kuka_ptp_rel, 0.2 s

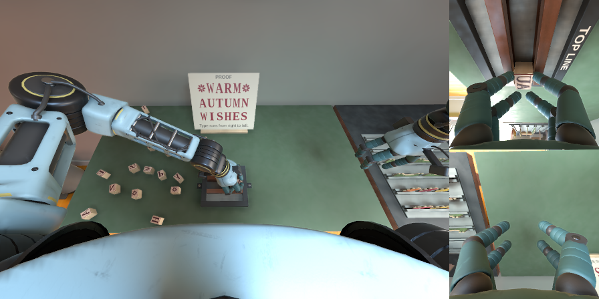R joints 121 110 -110 128 -92 104 110, 307 -430 194, 0 0 -100, 0 100 0, 44, tips 19 -30 131, 19 30 131, -19 30 131, -19 -30 131. L joints 90 23 -118 124 66 -45 -71, 289 -44 48, -1 -39 -92, 100 0 -1, 25, tips 18 20 131, 19 -22 131, -19 -12 129, -19 11 129. Torso joints 700. Base. Head 0 60. Camera 119 -2 583, 50 0 -87, 0 -100 0

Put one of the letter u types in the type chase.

R: PTP_REL {A1 -0.01, A2 -0.03, A3 -0.02, A4 -0.05, A5 0.00, A6 -0.02, A7 -0.02}
L: PTP_REL {A1 -0.01, A2 -0.02, A3 0.01, A4 -0.04, A5 0.05, A6 0.00, A7 -0.04}
L: GRIP(10.5)
L: SET_thumb({thumb_x 0.0, thumb_y 1.1, thumb_z 0.8})
L: SET_index({index_x 0.0, index_y -2.2, index_z 0.8})
